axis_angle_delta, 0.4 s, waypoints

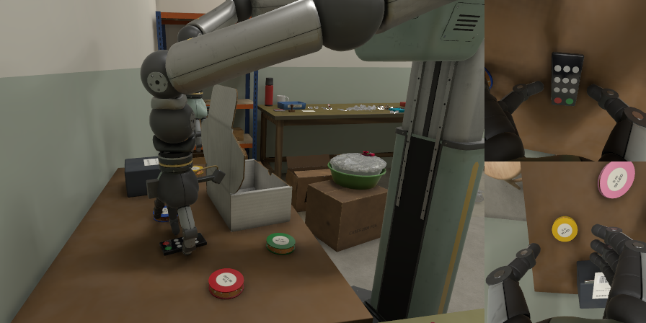R 524 -325 96, 0 0 -100, -1 100 0, 72, tips 0 -46 145, 23 44 146, 0 44 146, -23 44 146. L 634 91 14, -1 -1 -100, -14 99 0, 59, tips 0 39 137, 23 -102 129, 0 -37 139, -23 -102 129. Base. Camera 693 623 340, -31 -90 -30, -95 33 1

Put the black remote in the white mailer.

right position: 0.0 0.0 0.0; gripper: 7.3; thumb: 0.0 0.0 0.0; index: 0.0 0.0 0.0; middle: 0.0 0.0 0.0; ring: 0.0 0.0 0.0
left position: -0.2 0.0 -1.8; rotation: -0.17 -0.42 -0.89 0.2; gripper: 3.9; thumb: 0.0 -1.0 -0.5; index: 0.0 0.5 0.4; middle: 0.0 1.4 -0.4; ring: 0.0 0.5 0.4
base: 0.0 0.1 0.0
